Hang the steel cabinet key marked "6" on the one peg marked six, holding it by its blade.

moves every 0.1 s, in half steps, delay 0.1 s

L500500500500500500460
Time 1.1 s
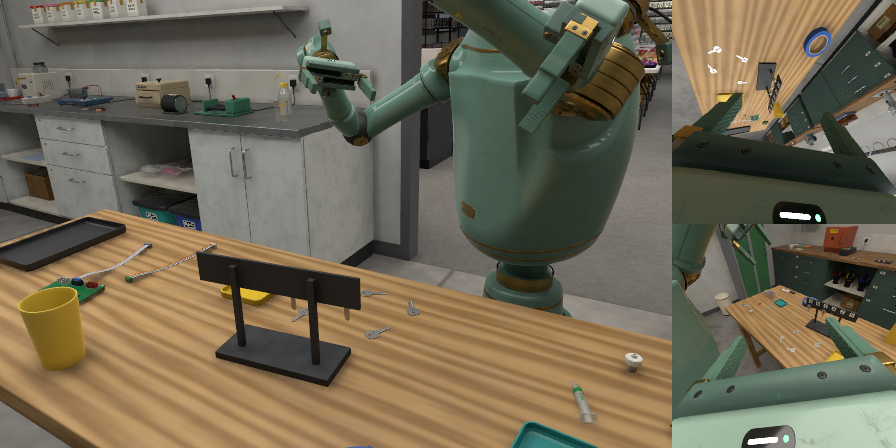C520 R503526503526527407407482469110e514562600 L554524398438577483470457415110e536478458

L494500494496504498460
L484502486491508496460
R503498501 L472508478484514493460
L459512472477518491500
L450514470472522489500
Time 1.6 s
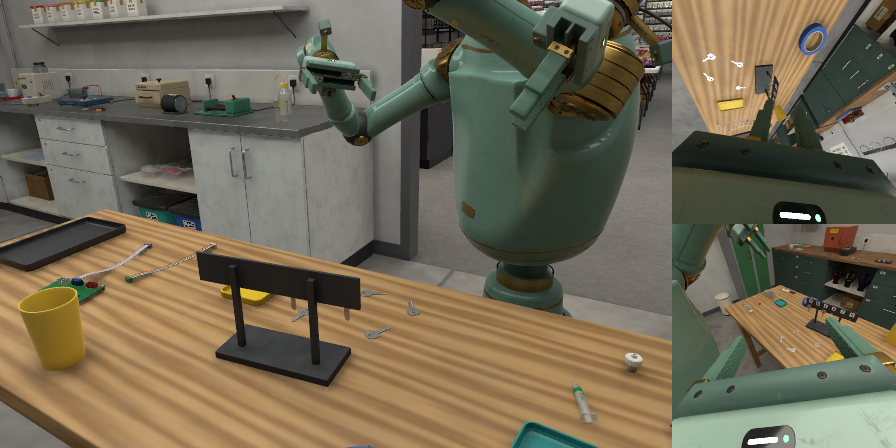C520 R503526503526527407407482469110e514562600 L548526394441578480460450423030e533483459

R500500500 L448514474471522488500
L448518481473522487500
L447520486473524487500e472576520
L444522490473522487500e468614509
L443524496473522487500e472638504
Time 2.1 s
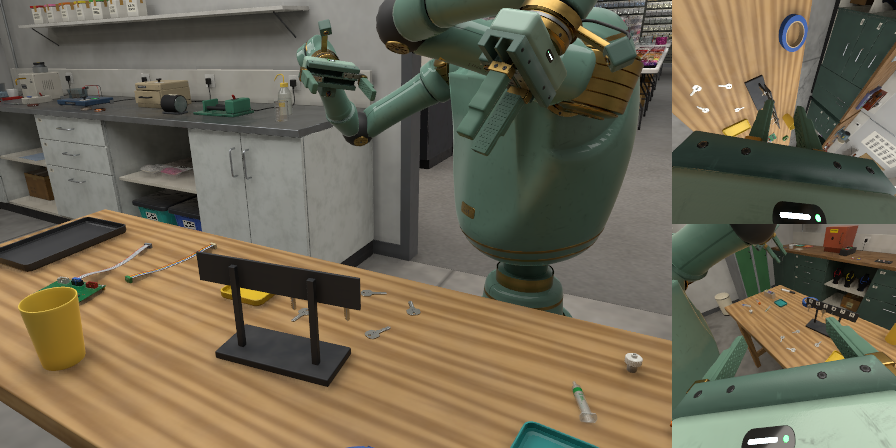C520 R503527503526527407407482469110e513562600 L533531389446579472439440449030e526504464

L443528503473524487500e486646500
L444532509474526485500e498642501
L443536515476524484500e512634504
L441538518476524484500e523622509
L441540526476524484500e532612513
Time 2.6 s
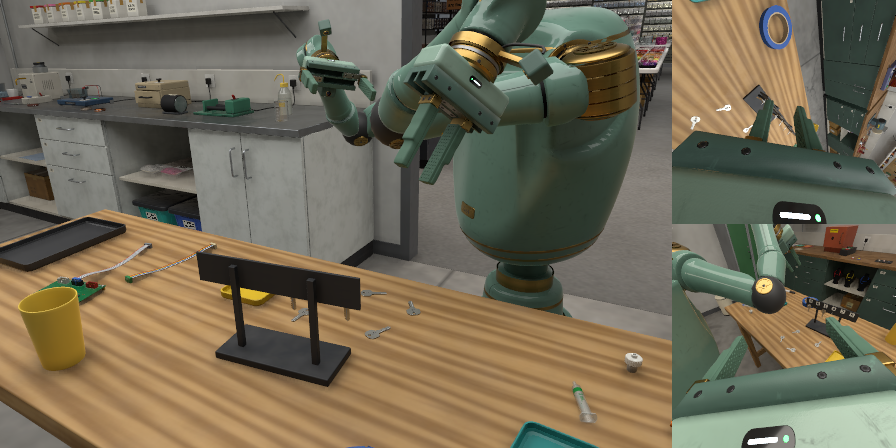C520 R503527503526527407407482469110e514562600 L519539391450580466423441476030e525534464

L440542533476524484500e540604515
L439546538478526483500e545594519
L438550544477526482500
L438554548477524482500
L440556552479524482500e556578498
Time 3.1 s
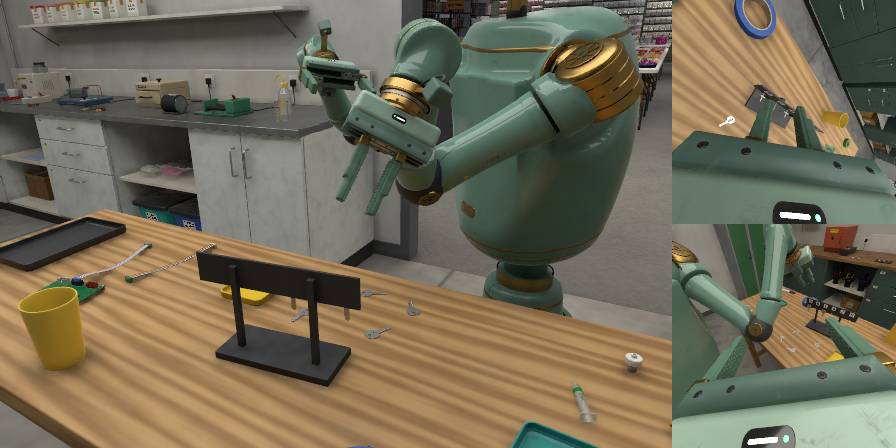C520 R503527503526527407407482469110e514562600 L501554402456579458411455509030e539566470

L441560556478524481500e557574485
L442564558478524481500e554564478
L446568560481522481500e548552479
L450570560484522482500e541538483
L455572559484522482500e534530486
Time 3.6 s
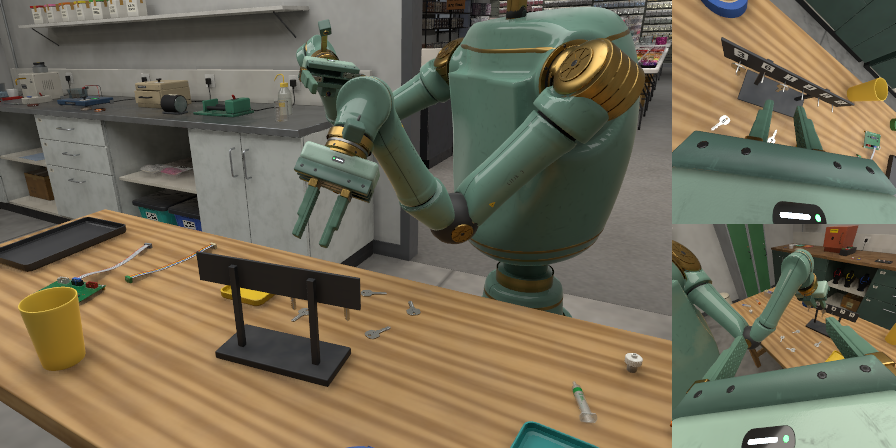C520 R503526503526527407407482469110e514562600 L486572418461579452409477535030e552581465

L458576557483522480500e529524486
L464578548484520482500e525520484
L474574538486518485500e522516482
L484562524490514488500e517514482
L493546511492510491500
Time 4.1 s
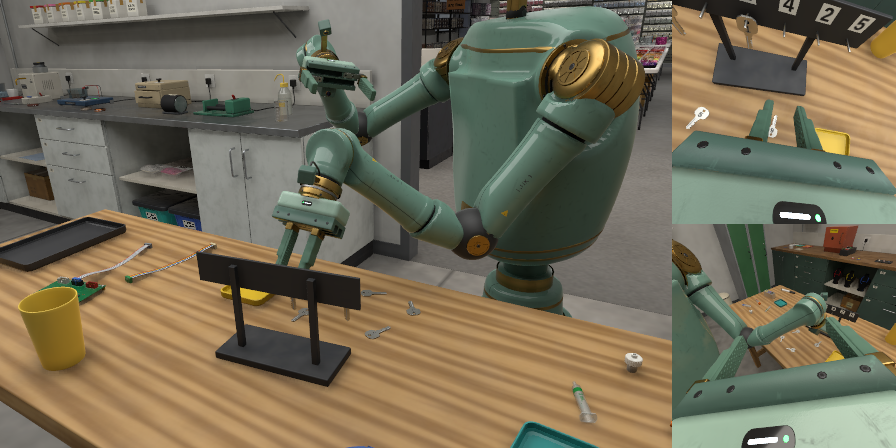C520 R503527503526527407407482469110e514562600 L478590430465578447414496551030e558586462

L498526504495506496500
L500510500
L500500500
hold
hold
hold
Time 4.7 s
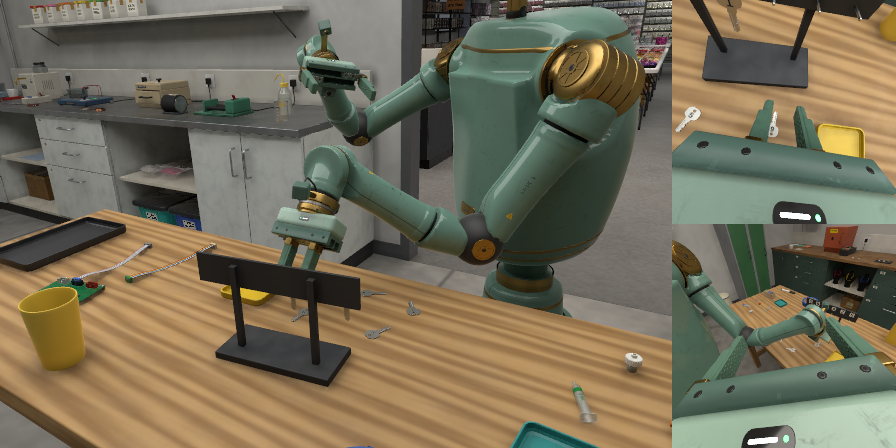C520 R503526503526527407407482469110e514562600 L477595431466577446416500554030e560587460

hold
L502496499
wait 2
L502502499
L505518497
L510536494
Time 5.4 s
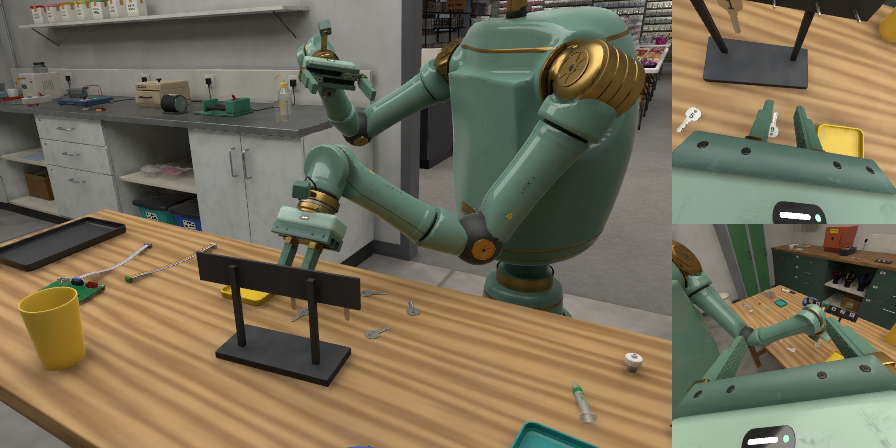C520 R503526503526527407407482469110e514562600 L478595430465577446416500554030e561588459

L512546493
L508544497
L504532500
L500518500
L500508500
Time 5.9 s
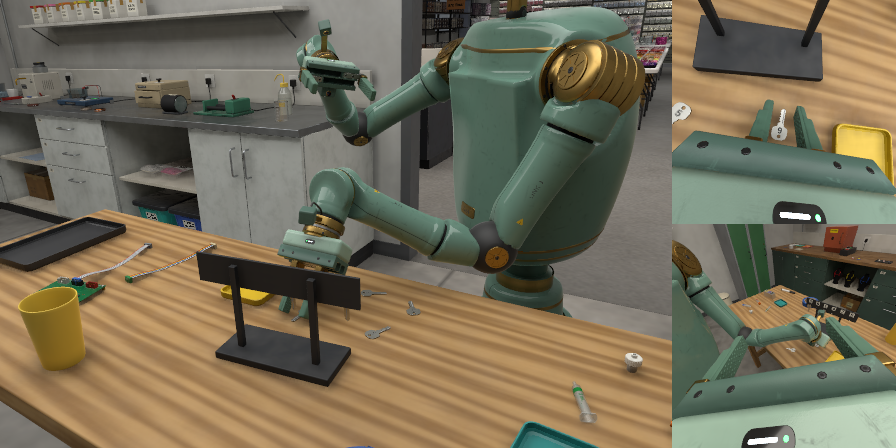C520 R503526503526527407407482469110e514562600 L479606429466577446416500554030e565591457

L501504502
hold
hold
L503504501501500497470
hold
L502504499
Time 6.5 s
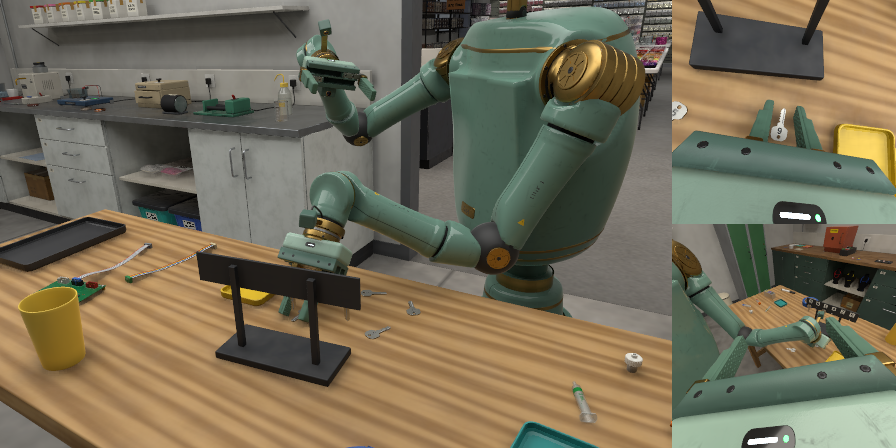C520 R503527503526527407407482469110e514562600 L479606430466577446416500554006e565591457

hold
L501500497
L502492499
L502480499e493496500
L500466500e489494502
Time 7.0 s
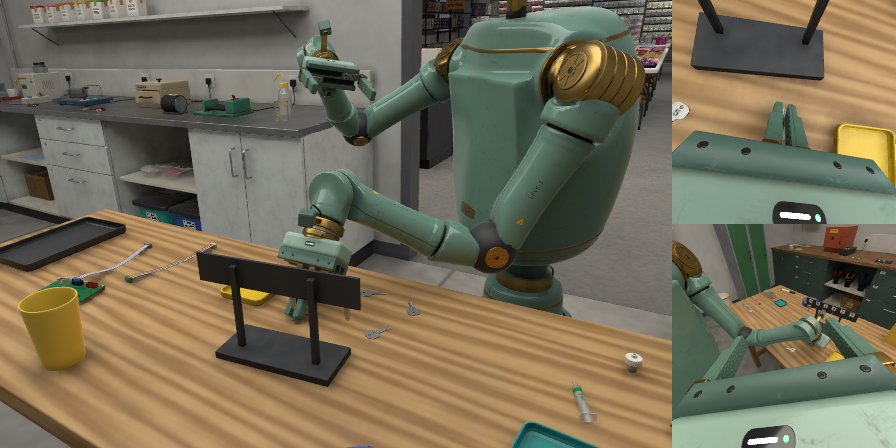C520 R503527503526527407407482469110e514562600 L479605429466577446416500554006e565590457

L500462500e487492506
L500468500
L500476500
hold
hold
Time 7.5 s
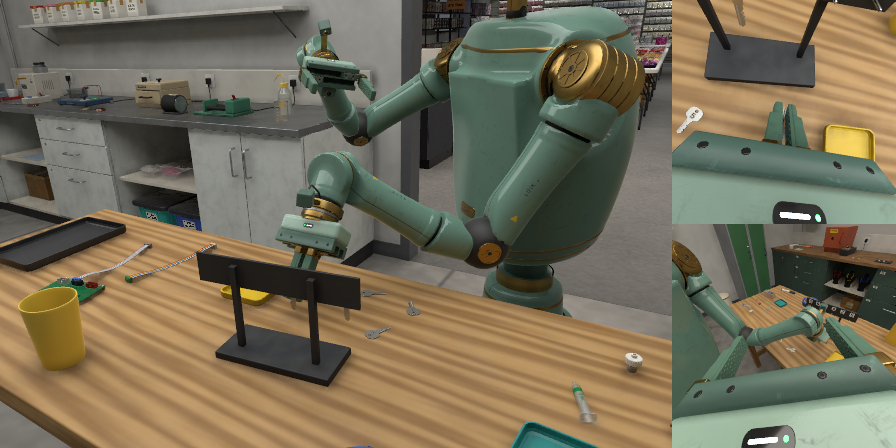C520 R503526503526527407407482469110e514562600 L479598429466577446416500554006e562589458

hold
hold
L503494501498506497500
L503486501495512492500
L502480499490518485500
L502476499488524481500
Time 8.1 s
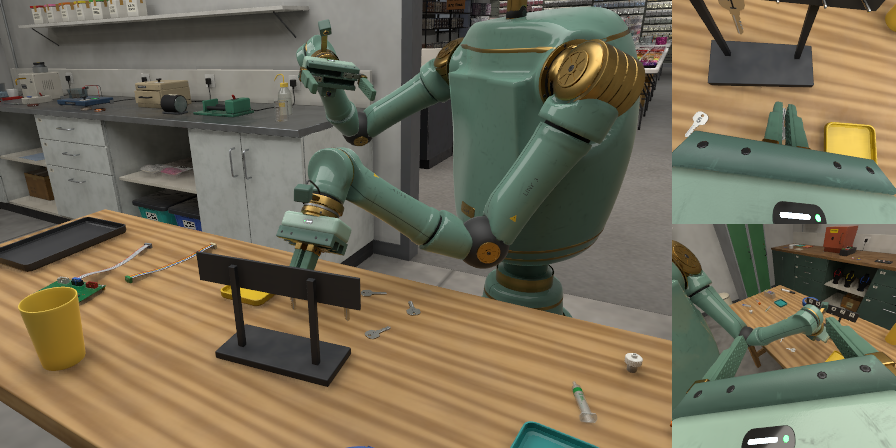C520 R503526503526527407407482469110e514562600 L479596429466577446419506559006e562588458

L504476500487528480500
L507476500487528480500
L506478498487526480500
L508478497487526480500
L509480499489528479500
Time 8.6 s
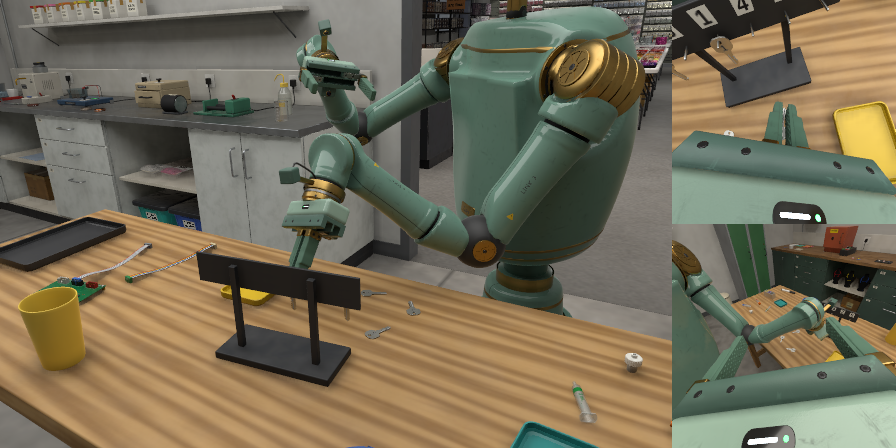C520 R503526503526527407407482469110e514562600 L481590429467577445440527575006e560587456

L511482498489528479500e496498486
L511484498487528480500e497498483
L511484498487528480500e497498488
L512486497486526478500
L512486497486526478500
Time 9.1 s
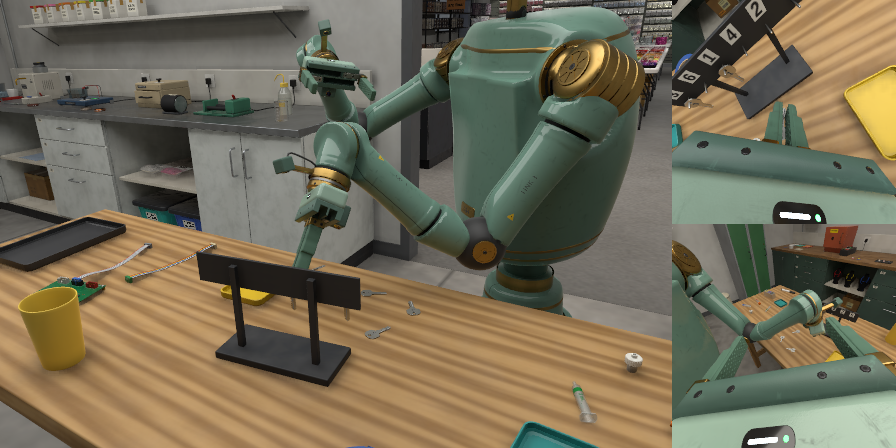C520 R503526503526527407407482469110e514562600 L483585429467577445469546583006e559587453

L512488497489528479500
L514490496489528479500
L514492496489526479500
L514492496487526480500
L514490496487528480500
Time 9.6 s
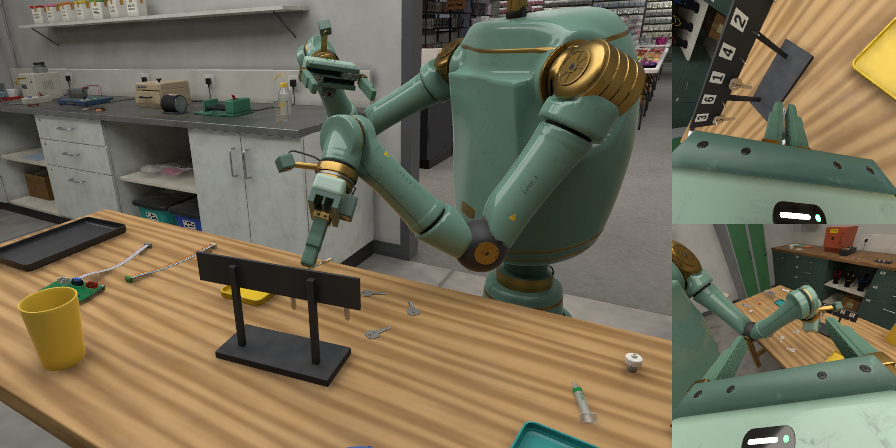C520 R503526503526527407407482469110e514562600 L487582428468577445501558581006e559587451

L514492496488528477500e504502500
L513494494488528477500e505502511
L513496494489526479500e507504515
L515496493487526480500e507506515
L515496493487528480500e507506512
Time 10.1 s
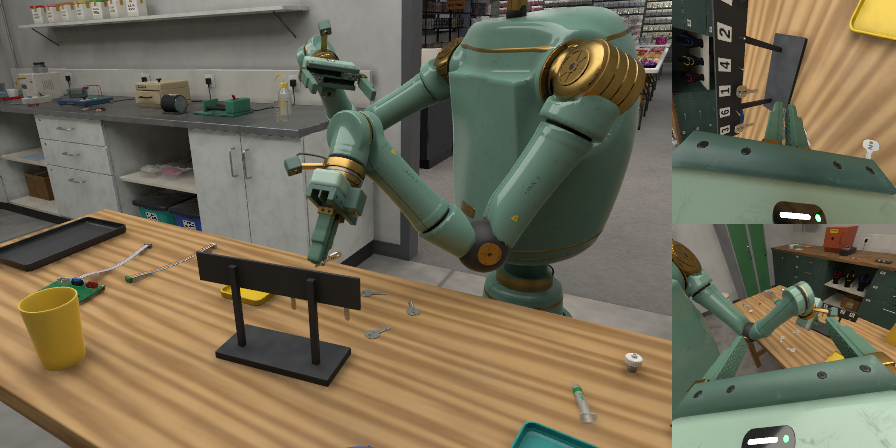C520 R503526503526527407407482469110e514562600 L490581426469577444534564569006e560587452

L515498493489528479500e506506506
L514498491489526479500e507504503
L514498491487526480500e508504502
L512500493487528480500e508504502
L511502491488528477500e506504498
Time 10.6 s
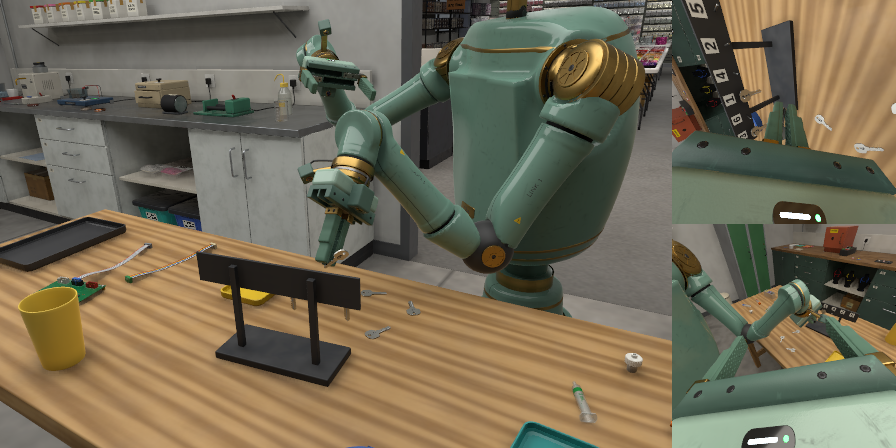C520 R503526503526527407407482469110e514562600 L494581424469577444562561549006e562589453

L511500491489528479500e506504498
L510500489489528479500e507504493
L510502489489526479500e506504491
L509502487489526479500e507504493
L509502487489528479500
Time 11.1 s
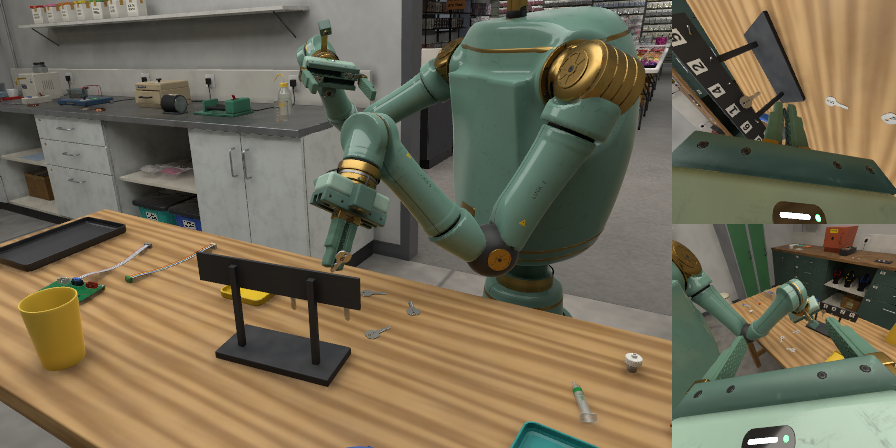C520 R503526503526527407407482469110e514562600 L496581421470577443585549521006e564590452

L509502487489528479500
L506504487489528479500e506502487
L505504485489528479500e506502487
L503504486489526479500
L502504485489526479500
